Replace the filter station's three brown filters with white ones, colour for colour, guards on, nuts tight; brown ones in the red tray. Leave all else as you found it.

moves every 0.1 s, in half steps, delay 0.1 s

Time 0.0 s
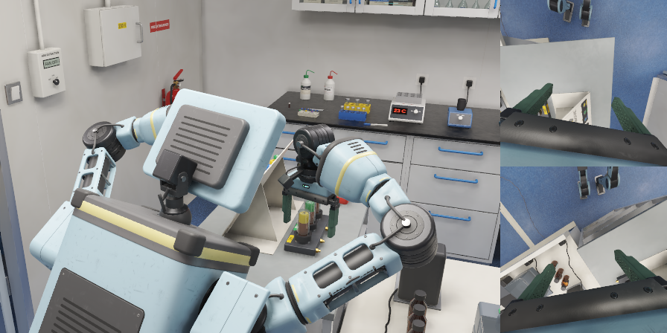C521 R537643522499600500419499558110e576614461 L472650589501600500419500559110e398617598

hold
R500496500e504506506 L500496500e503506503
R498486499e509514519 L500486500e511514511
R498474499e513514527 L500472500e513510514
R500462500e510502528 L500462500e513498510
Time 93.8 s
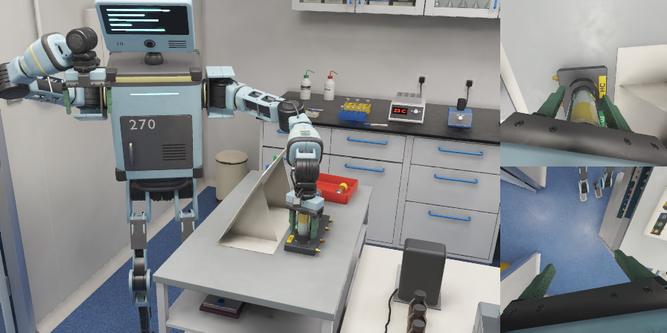C521 R378604632501600501599499515110e313585652 L545695612500600500413500550067e538619686

L500500500500388500500e499492497
L500500500500386500500
L498500499500388500500
L500500500501388498500
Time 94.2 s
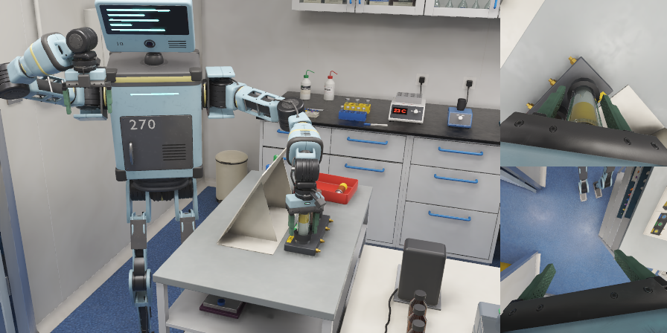C521 R378604632501600501599499515110e313585652 L544695612500600500406500466067e538618686

L502500501501388498500
L500500500500388500500
L500500500500386500500
L500500500501386498500e497492497
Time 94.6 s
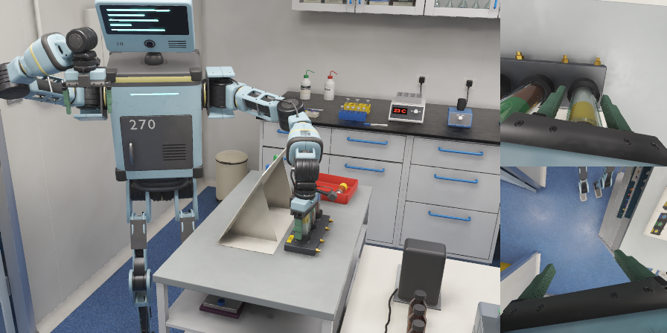C521 R378604632501600500599499515110e313585652 L544695612500600500463500407067e538618686

L500500500501388498500
L500498500500388500500
L500500500500386500500
L500500500501396498500
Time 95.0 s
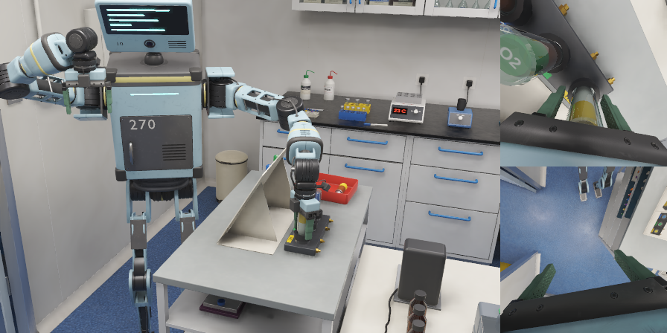C521 R378604632501600500599499515110e313585652 L544695612500600500547500411067e537617685

L500500500501436498500
L500500500500478500480
hold
hold
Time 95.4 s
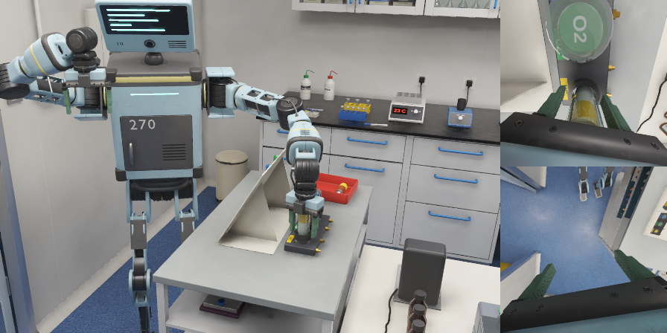C521 R378604632501600500599499515110e313585652 L544695612500600500584500445064e537616685

L500500500500500500500
L500500500500508500500
L500500500500550500500
L500500500500594500500
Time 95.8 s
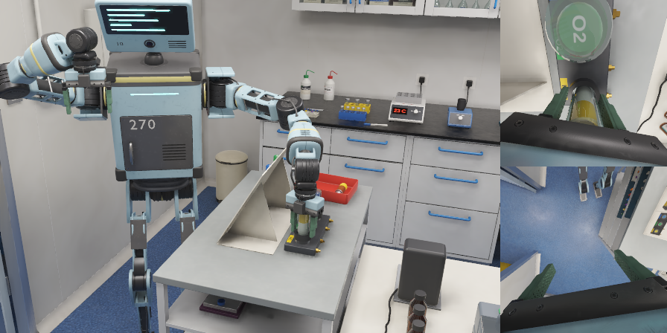C521 R378604632501600500599499515110e313585652 L544695612500600500582500443056e537616685

L500500500499614502500
L500500500499618502500e500498500
L500500500499618502500
L500500500500618500500
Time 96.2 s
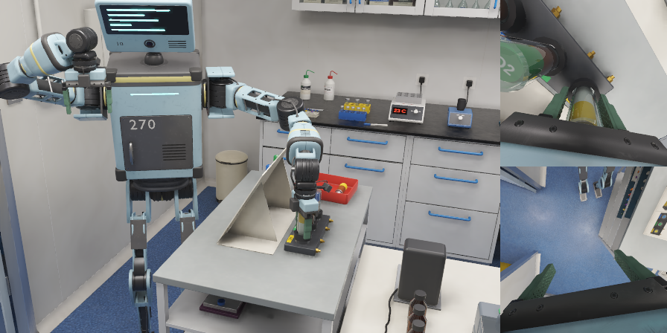C521 R378604632501600500599499515110e313585652 L544695612500600500517500402055e537617685

L500500500500616500500
L500500500499612502500
L500500500501614503500
L500500500501612503500
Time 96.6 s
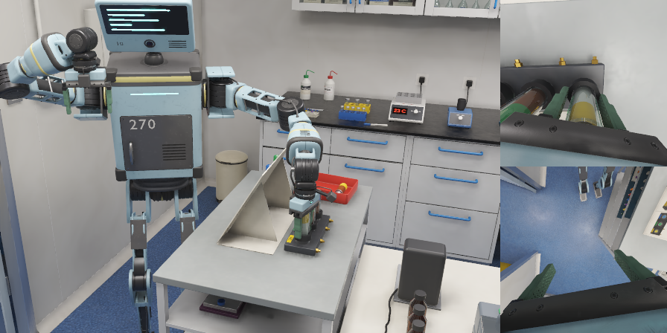C521 R378604632501600501599499515110e313585652 L544695612500600500428500431055e538618686

L500500500499612502500
L500500500499612502500
L500500500499612502500e500498500
L500500500501612503500
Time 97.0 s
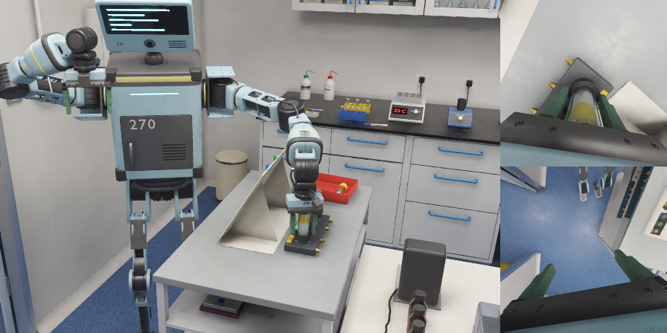C521 R378604632501600500599499515110e313585652 L545695612501600500400501499055e538619686

L500500500501612503500
L500500500501612503500
L500500500501612503500
L498500499501612503500
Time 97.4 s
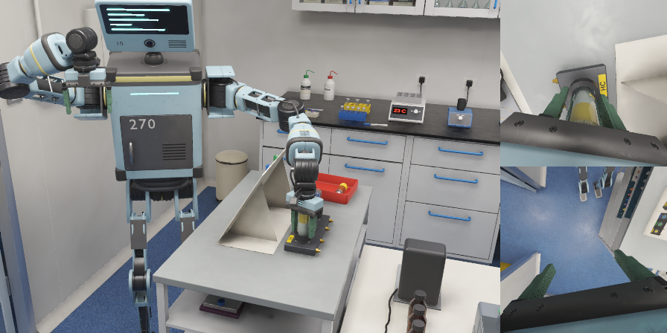C521 R378604632501600501599499515110e313585652 L545695612501600499433501574055e538619687

L498500499504612502500
L500500500504612502500
L500500500504614502500
L500500500502612501500e498496495
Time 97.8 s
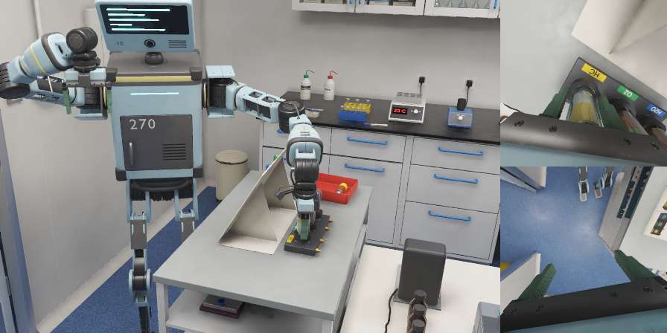C521 R378604633501600500599499515110e313585652 L545695612500600499512501599055e538620687

L500500500502598501500
L500500500502558501500
L500500500501518498511
hold
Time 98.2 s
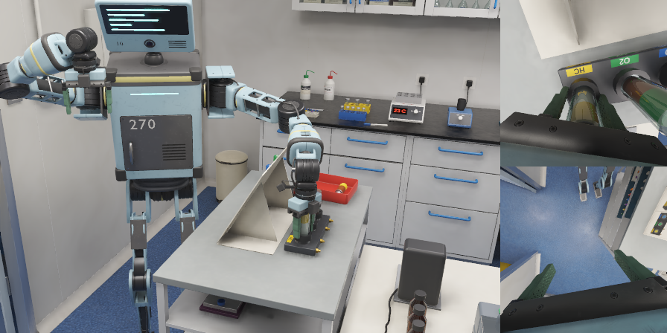C521 R378604632501600501599499515110e313585652 L545695612499600500571501570055e538620686

hold
hold
hold
hold
L500500500500452500500
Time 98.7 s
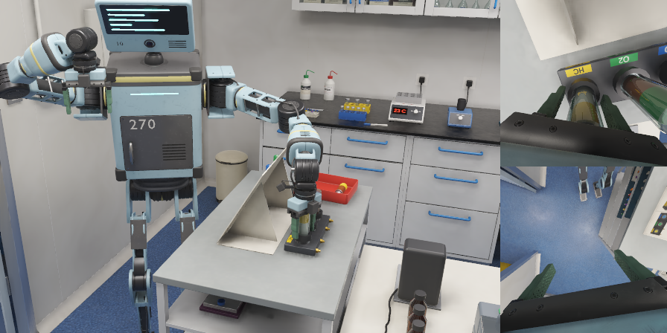C521 R378604632501600500599499515110e313585652 L545695612500600500572500570066e538620686

L498500499500404500500
L497500501500388500500
L500500500500388500500
L502500501500388500500
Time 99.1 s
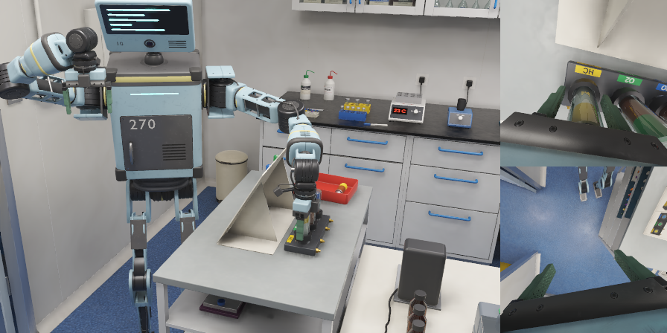C521 R378604632501600501599499515110e313585652 L544695612500600500512500599066e538620686

L500500500500388500500
L500500500501386498500e499492497
L500500500501386498500
L500500500499388497500
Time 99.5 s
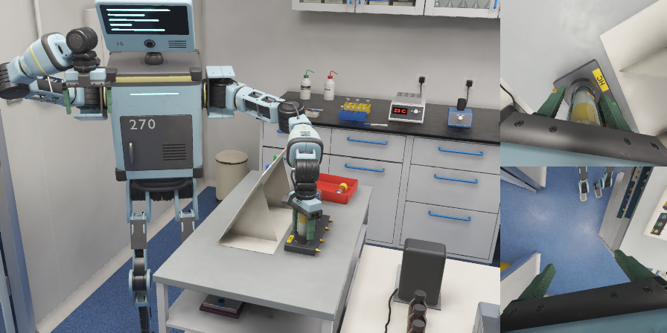C521 R378604632501600500599499515110e313585652 L544695612500600500441500581066e538619686

L502500501498388499500
L500500500500388500500
L500500500500386500500
L498500499501388498500
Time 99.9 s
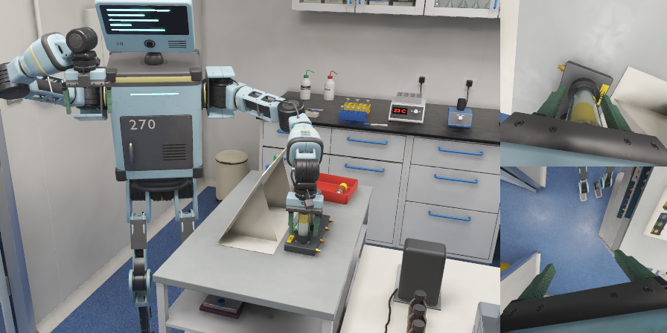C521 R378604633501600500599499515110e313585652 L544695612500600500400500498066e538619686

L500500500501388498500e497490497
L500500500500386500500
L500498500498386499500
L501502503501386498500
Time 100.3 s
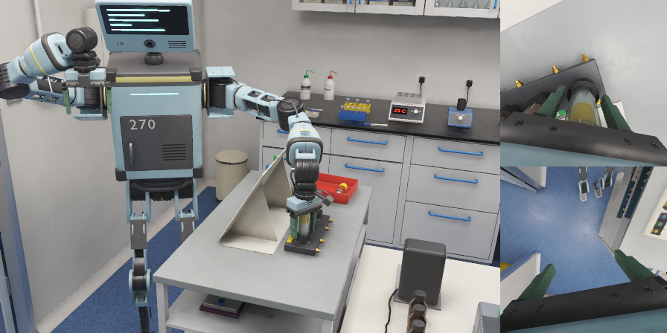C521 R378604632501600500599499515110e313585652 L544695612500600500428500431066e537618686

L500500500501388498500
L500500500500388500500
L500500500500388500500
L500500500500386500500
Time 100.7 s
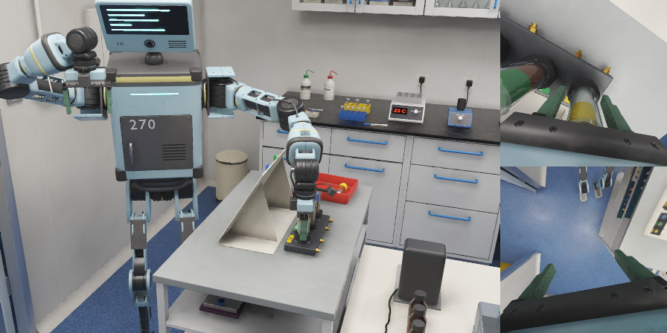C521 R378604632501600501599499515110e313585652 L544695612500600500505500400066e538617686

L498500499501394498500e497490497
L500500500500434500500
L500498500500478500480
hold
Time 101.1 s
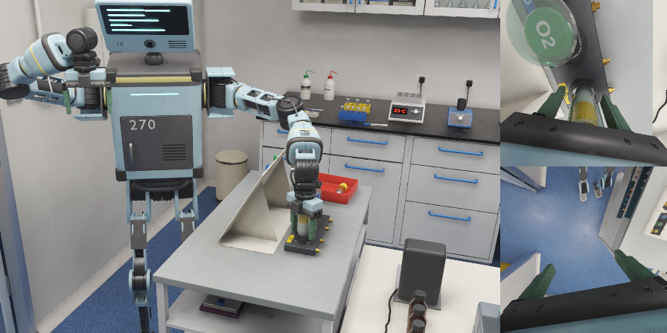C521 R378604632501600501599499515110e313585652 L544695612500600500570500428066e537616685

hold
L500502500500500500500
L500502500500508500500
L500502500500546500500
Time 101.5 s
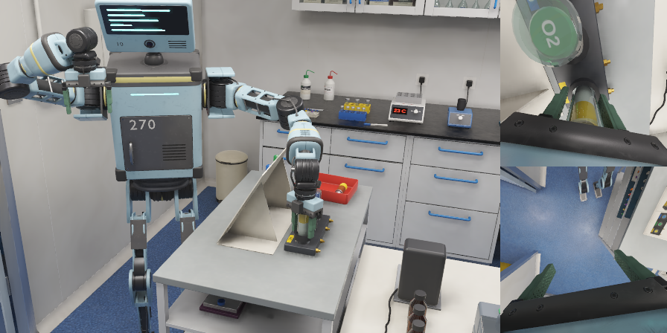C521 R378604632501600500599499515110e313585652 L544695612500600500570500428055e537616685

L500502500500586500500
L500502500500604500500
L500502500502610501500
L500502500502610501500
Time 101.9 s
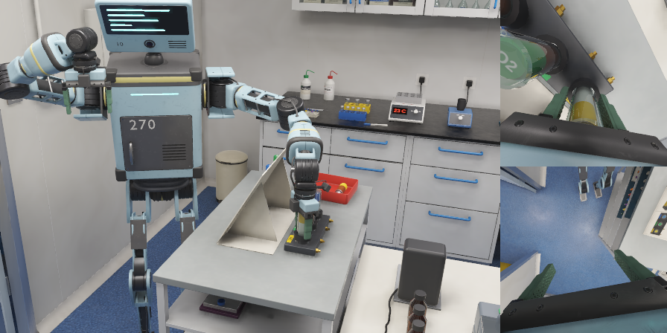C521 R378604632501600500599499515110e313585652 L544695612500600500523500403055e538617686

L500502500501610503500
L500502500501610503500
L500502500500610500500
L500502500500610500500e498498499
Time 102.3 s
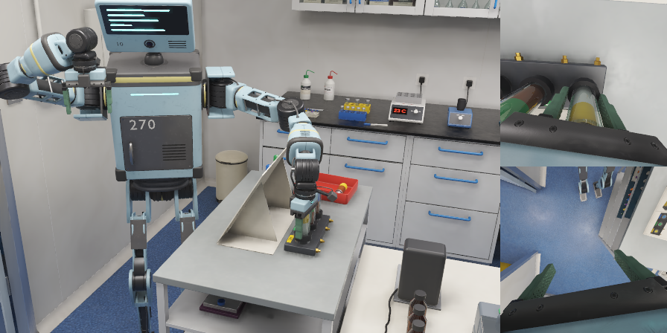C521 R378604632501600501599499515110e313585652 L544695612500600500443500418055e538618686

L500502500500610500500
L500502500499608502500
L500502500501608503500
L500502500501610503500
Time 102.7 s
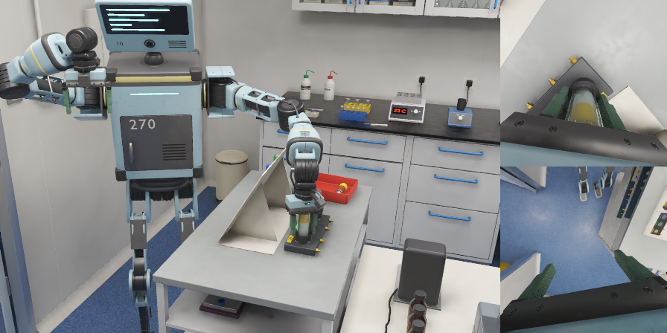C521 R378604632501600500599499515110e313585652 L544695612501600500401500486055e538618686

L500502500501610503500
L500502500501610503500
L498502499501610503500
L498502499501610503500e499498497
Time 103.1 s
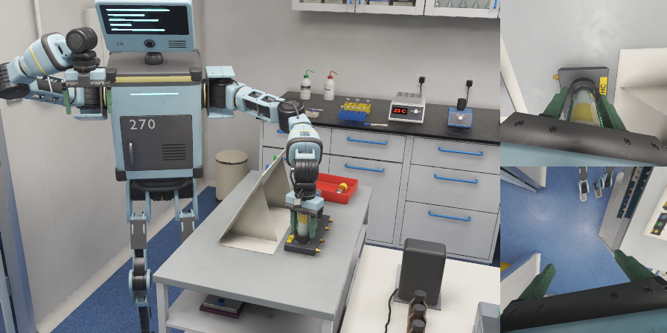C521 R378604632501600500599499515110e313585652 L545695612501600500423501564055e538619686

L498502499501608503500
L500502500501608503500
L500502500502606501500
L500502500502596501500
